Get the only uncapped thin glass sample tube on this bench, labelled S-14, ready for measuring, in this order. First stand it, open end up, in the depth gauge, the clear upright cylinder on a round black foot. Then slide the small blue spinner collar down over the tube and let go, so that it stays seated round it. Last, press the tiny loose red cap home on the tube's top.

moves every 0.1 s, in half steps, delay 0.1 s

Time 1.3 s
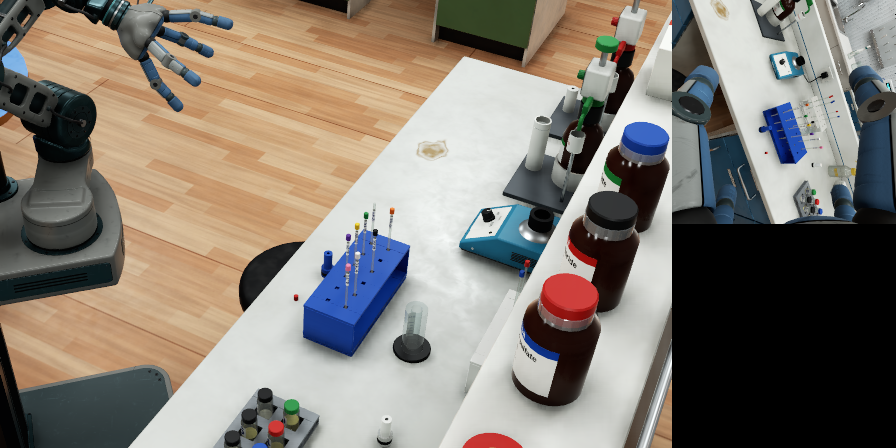C539 R445719637586550488500476403160t500407658i593500658m500593658r407500658e347711609

hold
Ri503500499r497500499
Ri511500495r489500495
Ri518500490r482500490
Ri523500486r477500486
Ri515500490r485500490
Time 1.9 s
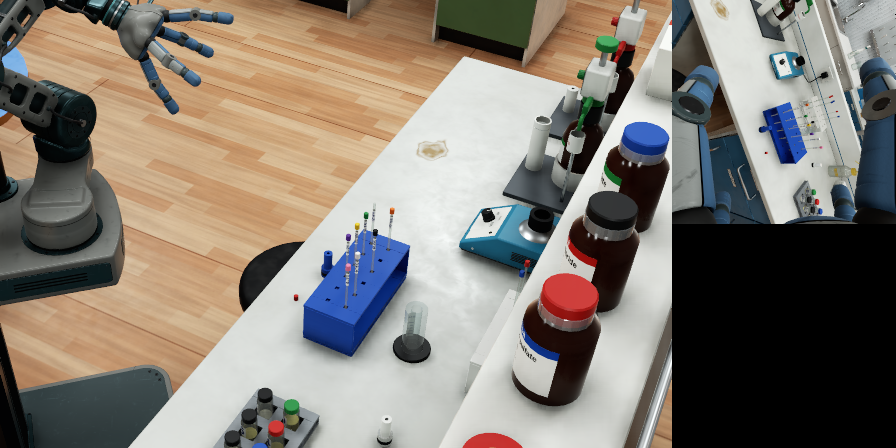C539 R445719637586550488500476403160t500407658i605500652m500593658r395500652e347711609

Ri514500490r486500490
Ri509500492r491500492
hold
Rt500501500m500499500
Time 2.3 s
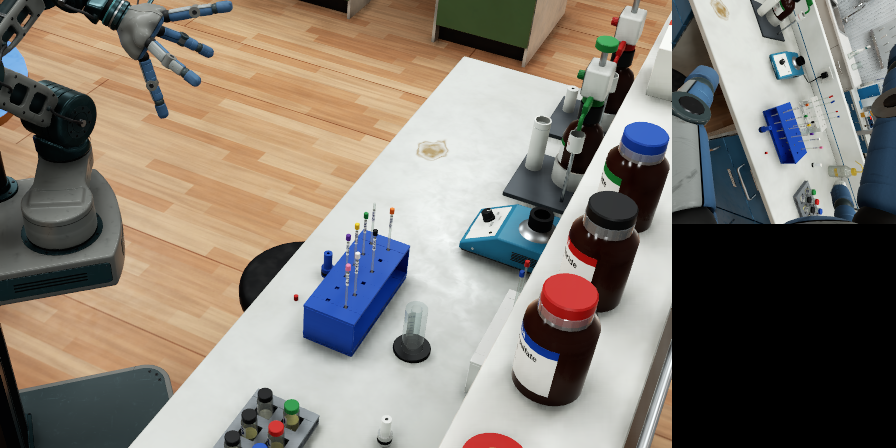C539 R445719637586550488500476403160t500407658i622500640m500593658r378500640e347711609

R513504494492494503500t500512500m500488500
R532510483479484507500e499522515
R556518471463472515500t500511499m500489499e509534520
R571524461449458519500t500511499m500490499
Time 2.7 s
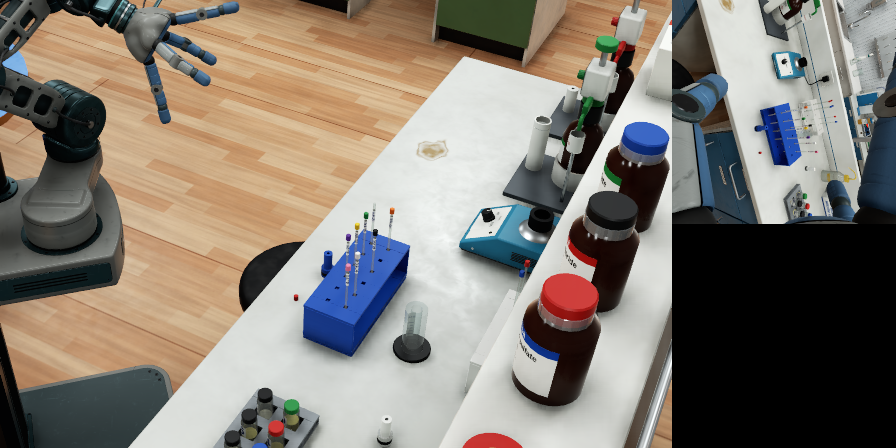C539 R449720635585552489508467406146t500418658i624500638m500583658r376500638e347713610

R578526457439448520500t500511500m500489500
R578524455437444519500t500513500m500488500
R571522459437442519500t500513500m500488500
R567522461439440518500t500512500m500488500
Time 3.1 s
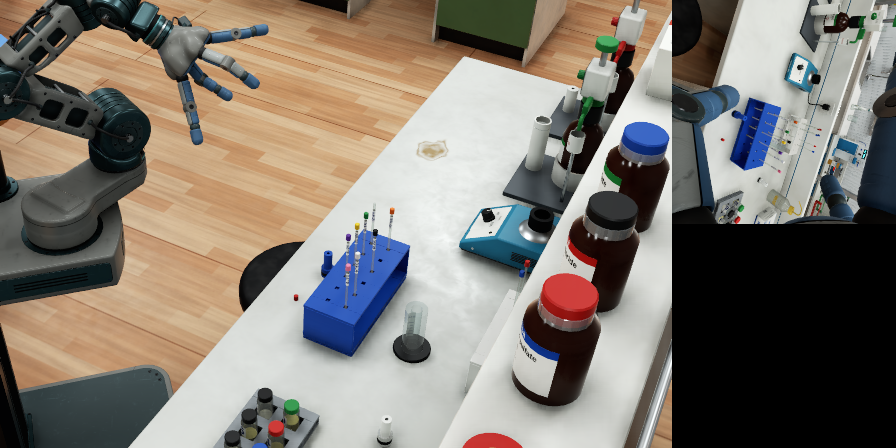C539 R463725627580559495541439433123t500430657i624500638m500572658r376500638e358719610

R565522461440438516500t500512500m500488500
R563520462444436515500t500512500m500488500
R561520463445434512500t500512500m500488500
R561520463447432511500t500512500m500488500
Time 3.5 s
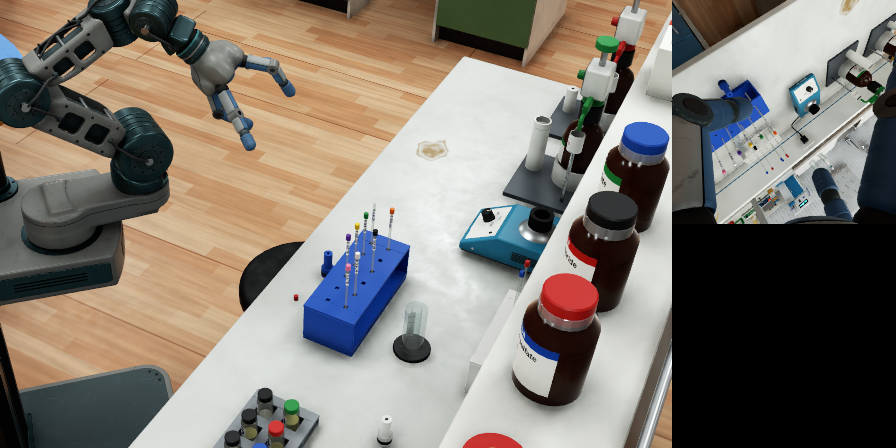C539 R478731619572570502570428497090t500447657i624500638m500556658r376500638e371715599

R560518465448430509500t500512500m500488500
R561518467450428508500t500512500m500488500
R561518467451426506500t500512500m500488500
R563520466455426504500t500512500m500487500
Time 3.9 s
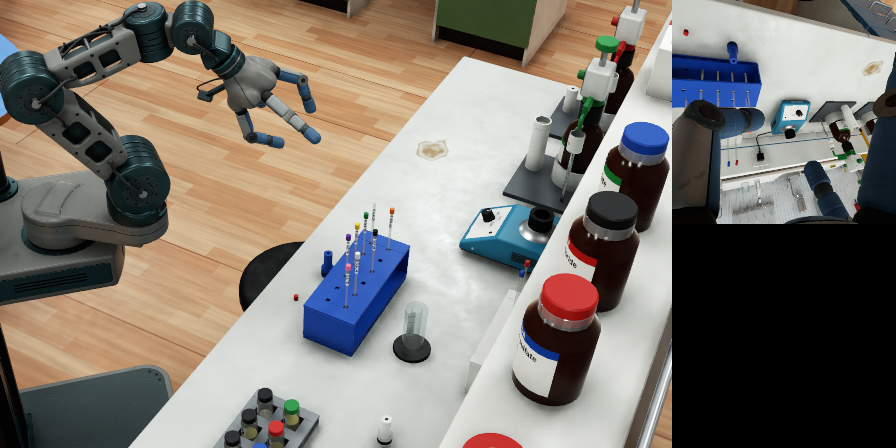C539 R490735612562578509560445557061t500462657i624500638m500542658r376500638e382704586

R564522466456424502500t500512500m500487500
R568522465458422501500t500512500m500487500
R571522461462422500500t500508500m500487500
R575524460463422498500t500505500m500489500
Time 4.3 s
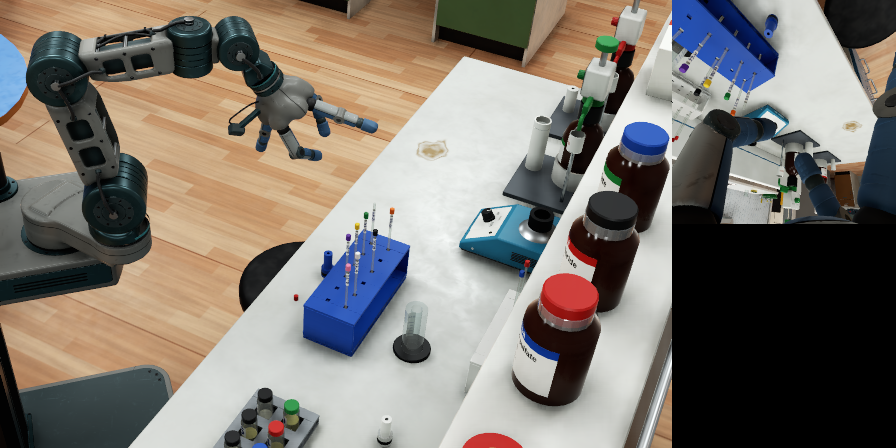C539 R503740605553584516517471594031t500477658i624500638m500528658r376500638e396693584

R578526457467422496500t500504500m500494500
R581526458469424496500t500504498m500494497
R570524462475438496500t500512494i497500503m500483491r503500503
R552518472484456497500t500500501i500500499m500499500r500500499
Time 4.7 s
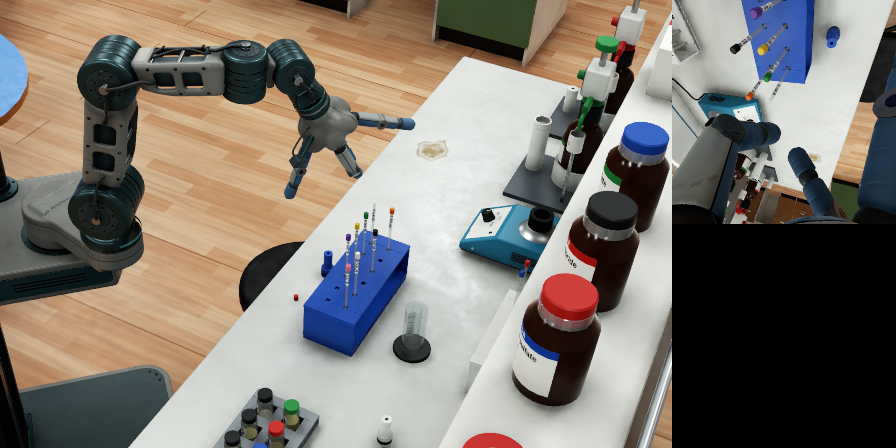C539 R519746597543588522463494593016t500483657i624500638m500518657r376500638e418692581

R531510485492476496500t500497502
Ri501500499r499500499
hold
R499498503500500500500
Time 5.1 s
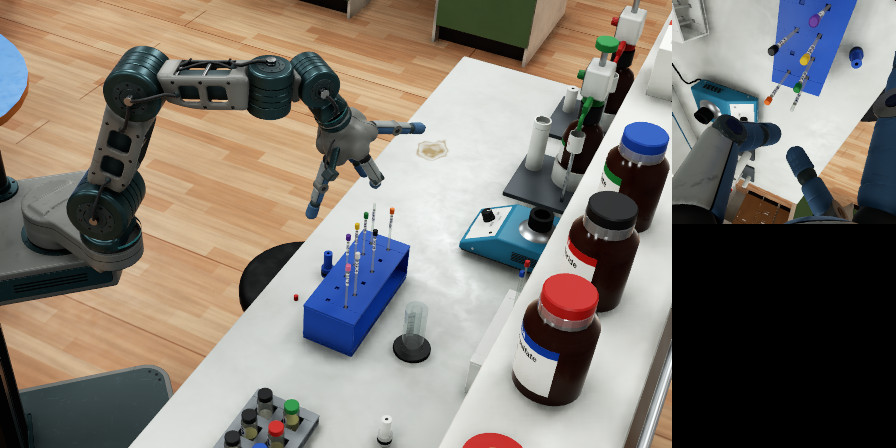C539 R524748594540588524449500586016t500482657i624500638m500517657r376500638e429695578

hold
hold
R504516501
R511536503
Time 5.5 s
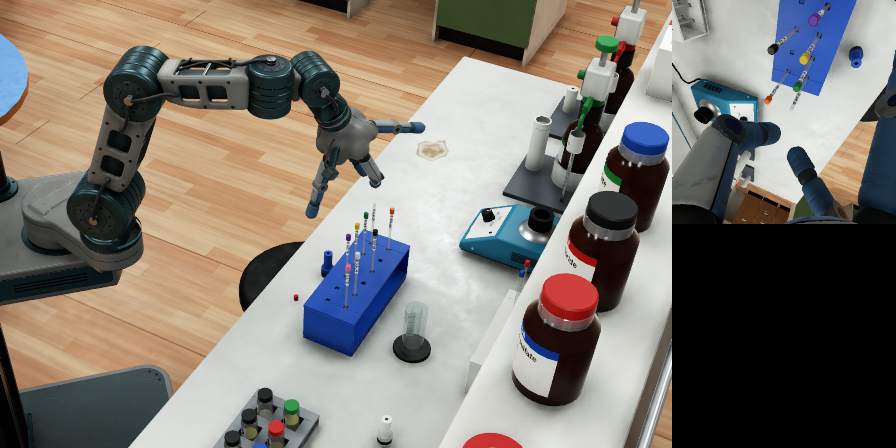C539 R525748594540588524449500586017t500482657i624500638m500518657r376500638e429695578

R516554503
R514562504
R509554503
R505542503
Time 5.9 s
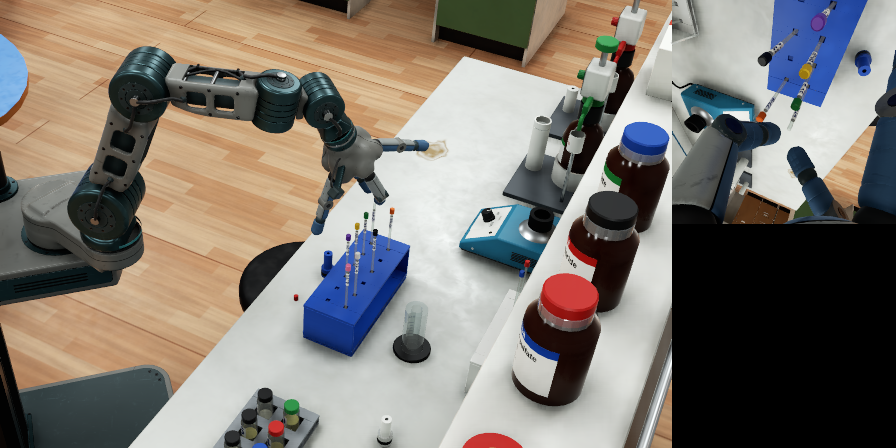C539 R527759594540588524449500586017t500482657i624500638m500518657r376500638e431696579

R503532501
R500524500
R500514500
hold
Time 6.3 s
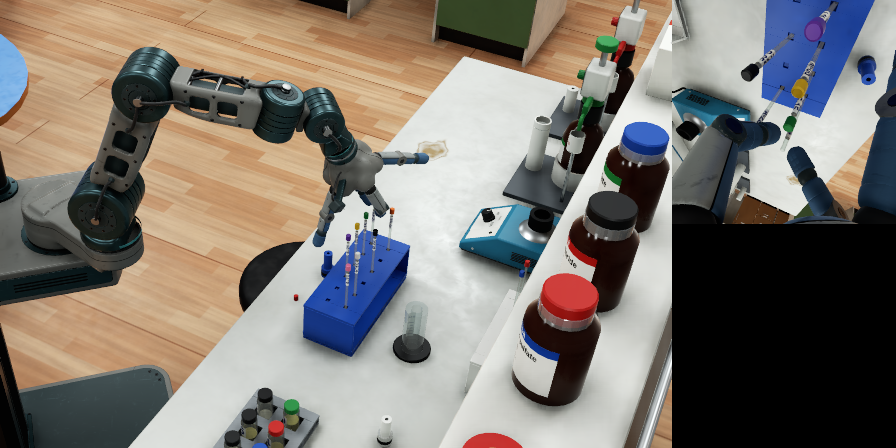C539 R528765595540588524449500586017t500482657i624500638m500518657r376500638e432696579

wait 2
Rt500505500m500495500
hold
Rt500505500m500495500
Rt500505500m500495500
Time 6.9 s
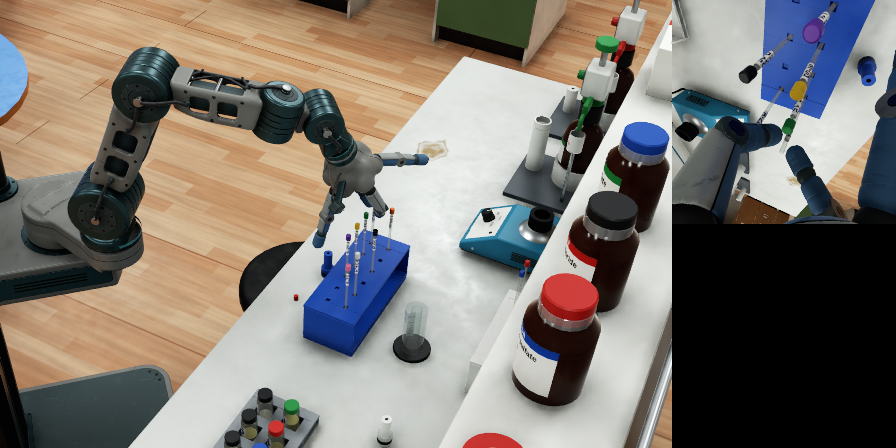C539 R528766595540588524449500586011t500485658i624500638m500515657r376500638e432696579

Rt500505500m500495500
Rt500505500m500495500
Rt500501499m500498499
Rt500504497i498500501m500494496r502500502
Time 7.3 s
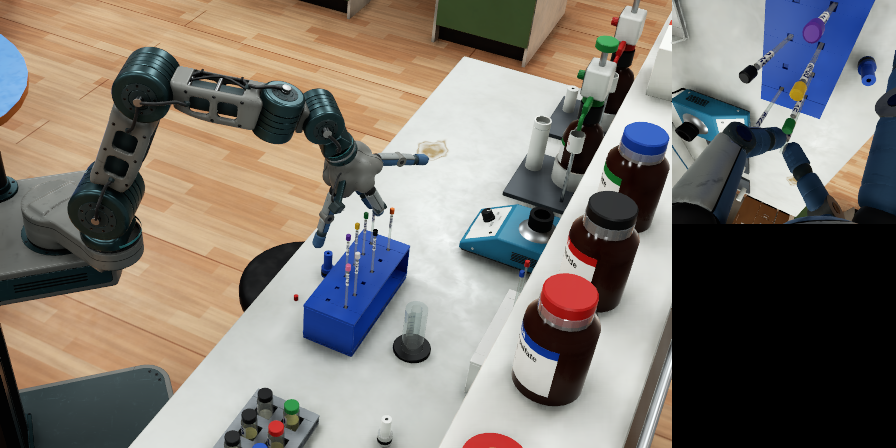C539 R528766595540588524449500586002t500490658i624500638m500511658r376500638e432696579

Rt500506496i494500505m500489493r506500505
Rt500508496i493500506m500488493r507500506
Ri493500505r507500506
Ri493500505r507500505
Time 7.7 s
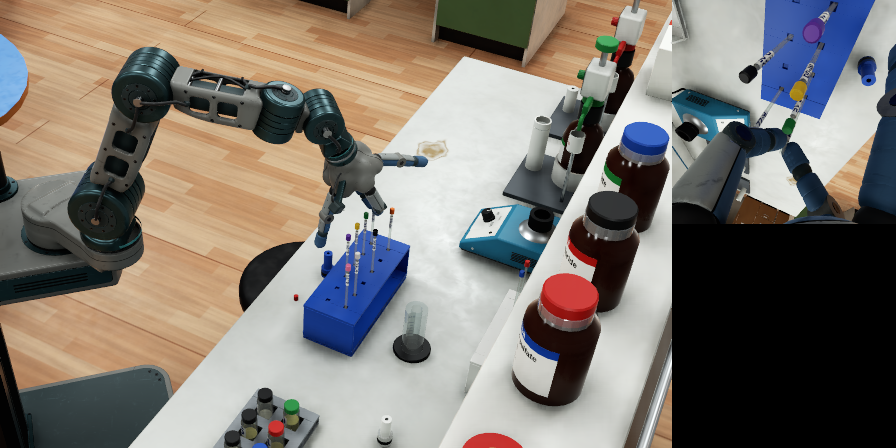C539 R528766595540588524449500586000t500491657i619500642m500510657r381500642e432696579

Ri493500505r507500505
Ri493500505r507500505
Ri493500505r507500505
R500496500i493500504r507500505
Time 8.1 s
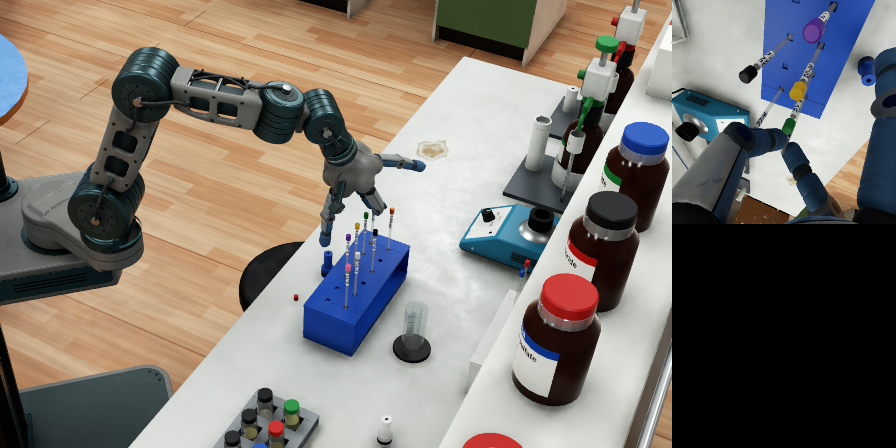C539 R528766595540588524449500586000t500491657i611500648m500510657r389500648e432696579

R500480500i493500504r505500503
R500460500i492500504r501500501
R500434500
R499412498500502500500i494500503
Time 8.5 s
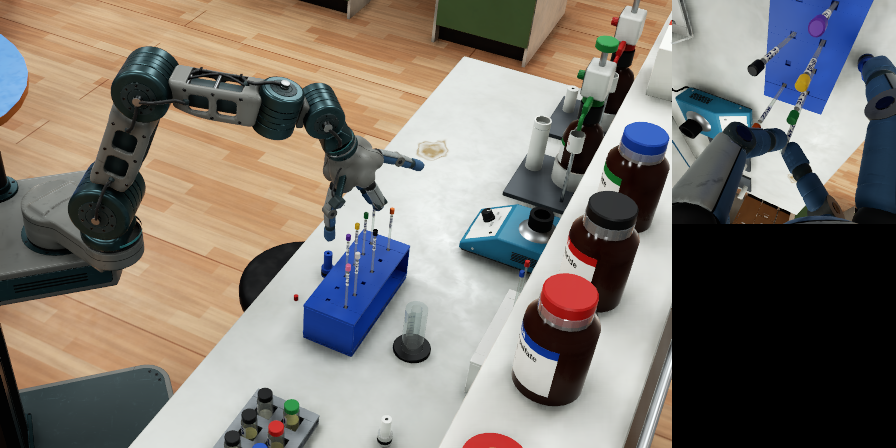C539 R528762595540588524449500586000t500491657i603500653m500510657r395500653e431696579

R503398495502504499500r498500498
R507400489502506499500
R515430468500518500500
R523464450499532503500
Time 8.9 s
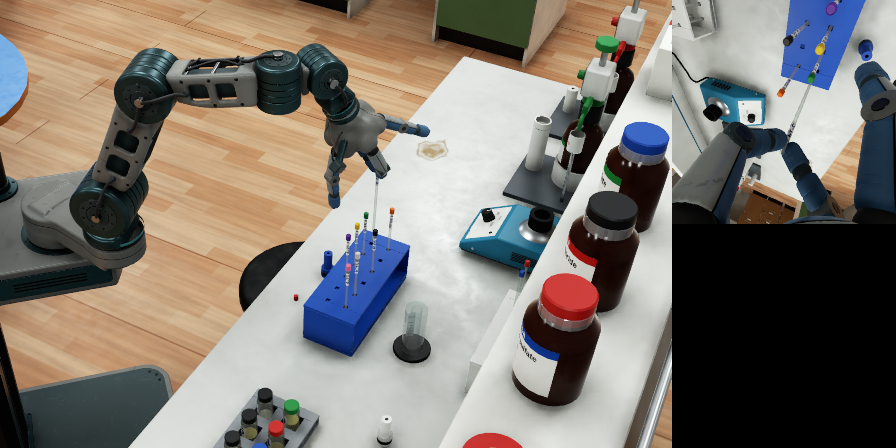C539 R528741594542588523451500587000t500491657i598500656m500510657r393500651e435697579

R527486447501538502500
R525496447500538500500
R518500447500538500500
R513498449499540498500
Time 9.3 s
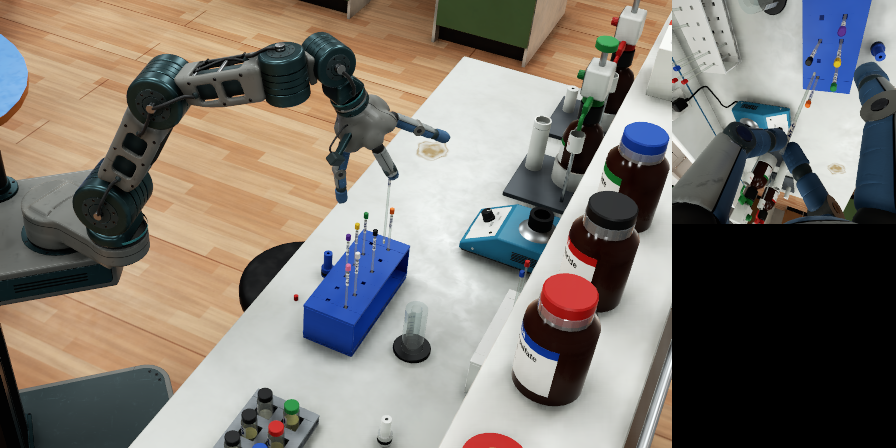C539 R534737583545588512474500597000t500491657i597500656m500510657r392500651e438698578

R506498449499540498500
R498500450497540499500
R491500448498540501500
R487500449498540501500
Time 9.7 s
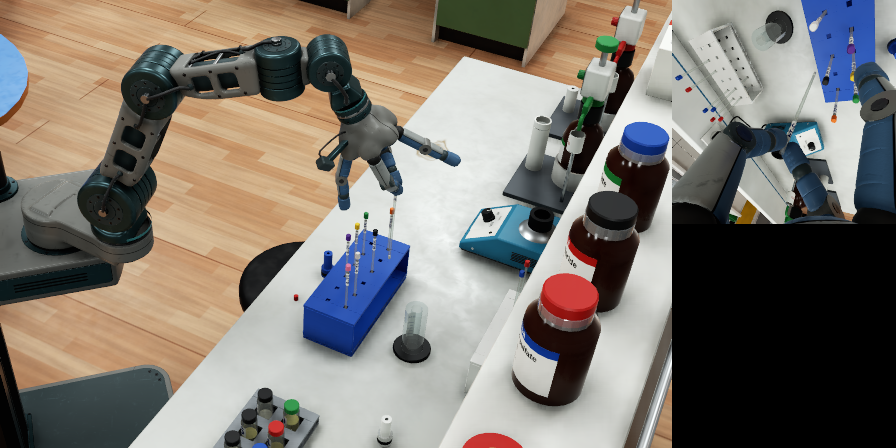C539 R535737572547588500502499600000t500491657i597500656m500510657r392500651e435696583

R481500449498538501500
R475500449498538501500
R470502449498538501500
R468502449498536501500e491496511
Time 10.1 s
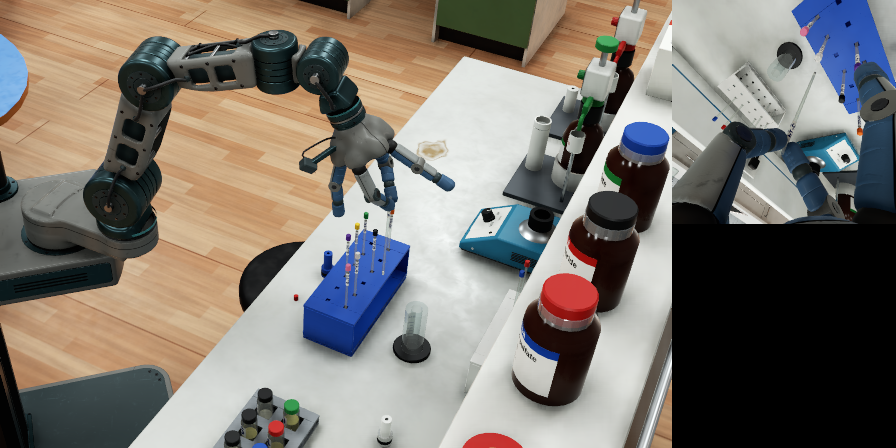C539 R531737561545588487530499596000t500491657i597500656m500510657r392500651e434695587

R471500457498528501500
R476500466498520501500
R488502483
R496502495498504501500
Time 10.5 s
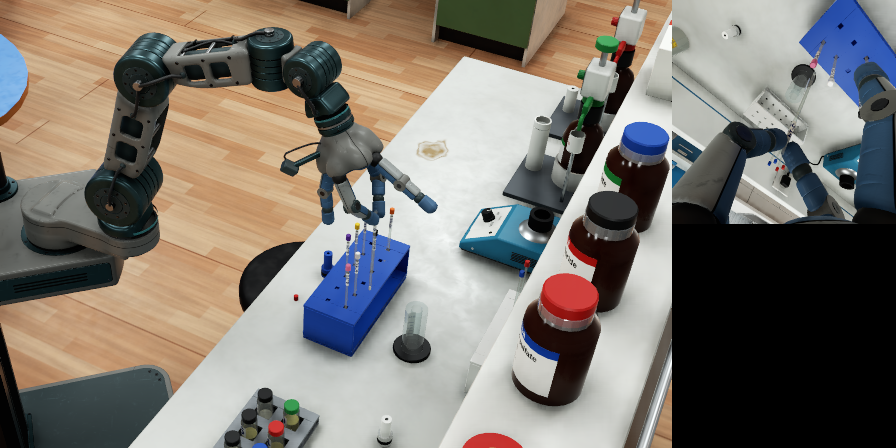C539 R525737552541588478548499587000t500491657i597500656m500510657r392500651e432694588

hold
hold
hold
R516500497500498500500
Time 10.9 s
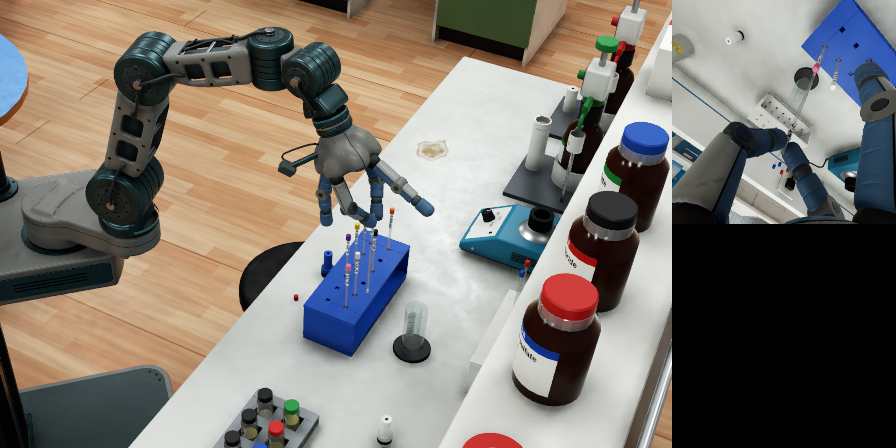C539 R525737551541588476550500587000t500491657i597500656m500510657r392500651e432694589

R535498492501494502500
R557500487501486502500
R571500485501482502500
R578502480499480503500
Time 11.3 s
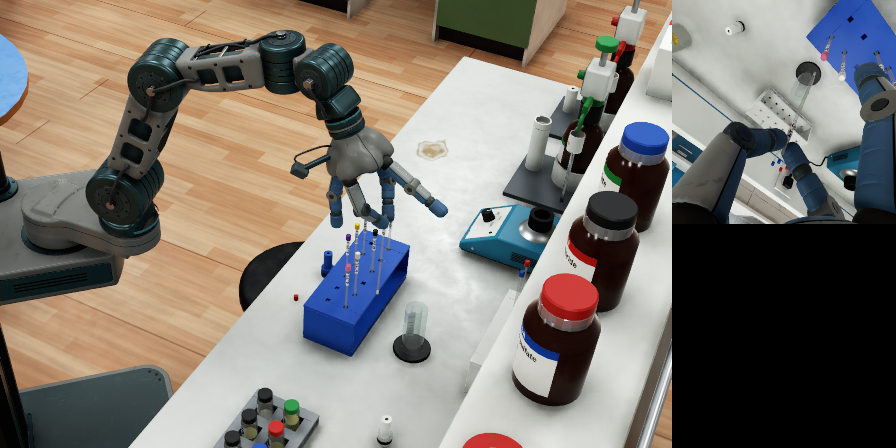C539 R531737550541589479546500589000t500491657i597500656m500510657r392500651e439697586

R577508483499482503500
R555528488500488500500
R528546495
R509558497500500500500
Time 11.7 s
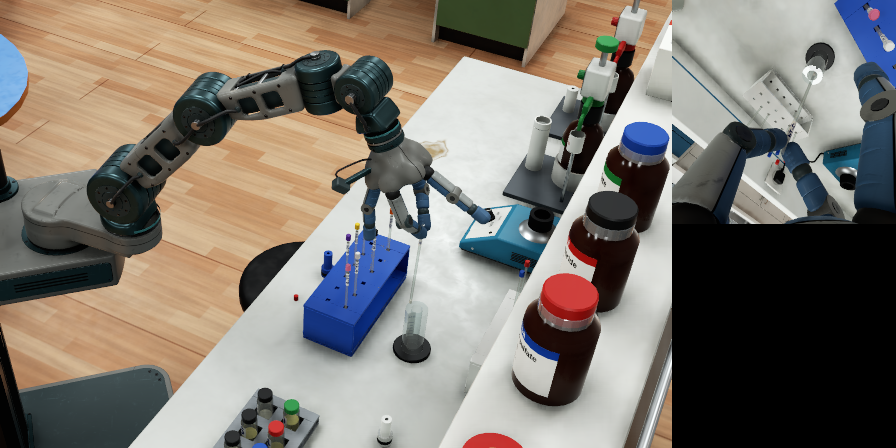C539 R546740547541590484535501594000t500491657i597500656m500510657r392500651e456708580

R508568504499500503500
R510578505499500504500
R506574500499500504500
R504560499
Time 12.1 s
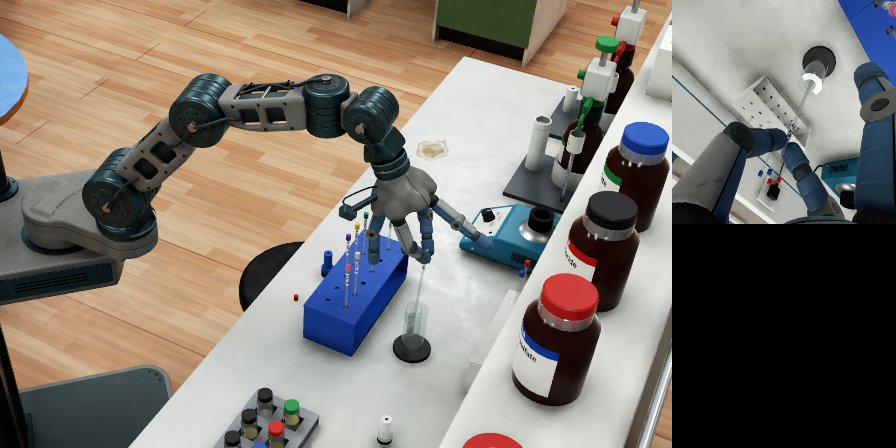C539 R548754547539590483534502594000t500491657i597500656m500510657r392500651e454707579

R503546503499500503500
R501530502
R501518502
hold
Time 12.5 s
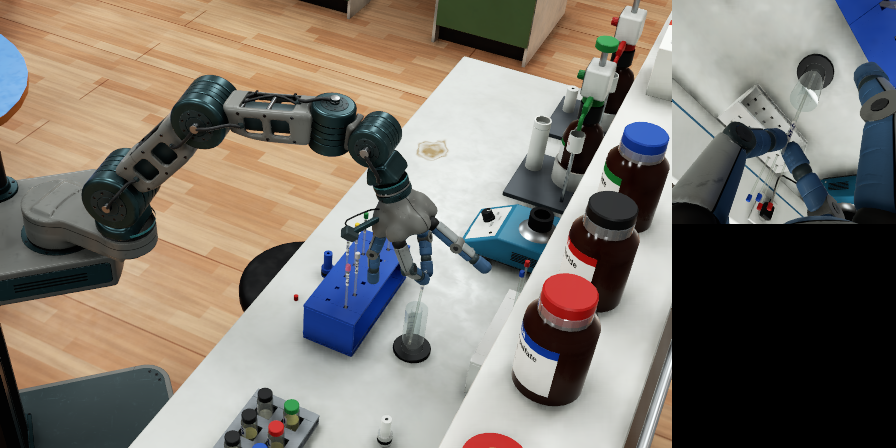C539 R548764547538591483535503594000t500491657i597500656m500510657r392500651e455708579

R500502500
hold
hold
R500500500500490500500t500503498m500494497
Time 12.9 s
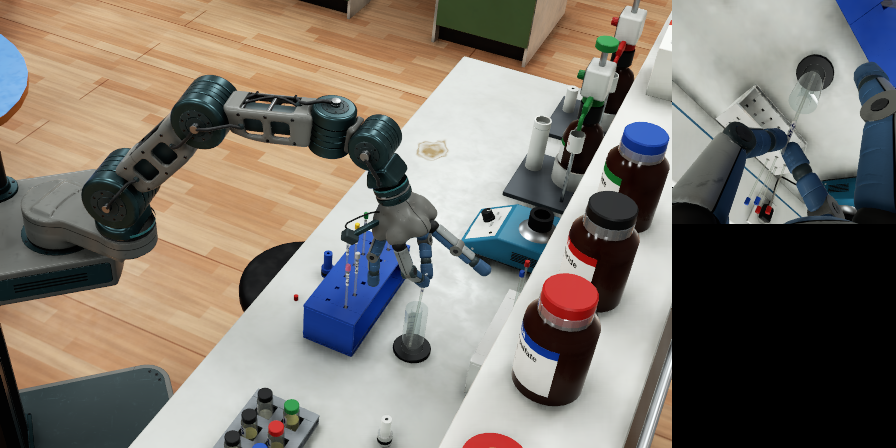C539 R549765547538591483535503594000t500491657i597500656m500510657r392500651e455708579

R499500498500482500500t500501500m500501500
R501498496500486500500t500498500m500502500
R504494499500494500500t500496500m500504500
R504478501t500488500i508500496m500510500r495500497
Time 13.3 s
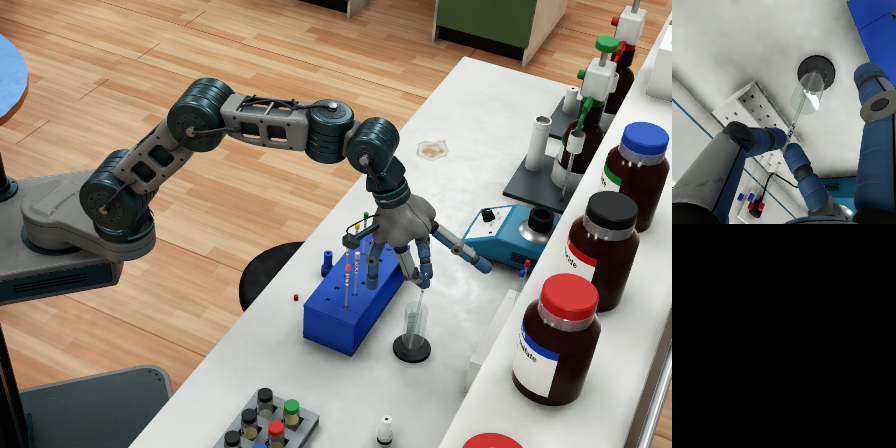C539 R549765546539591486526504596004t500490657i597500656m500512657r392500651e454708577

R503454501t500487500i515500492m500511500r490500493
R500424500t500491500i515500491r490500492
R498412507500498500500i514500490m500504500r491500492
R476430529501492502500i514500490
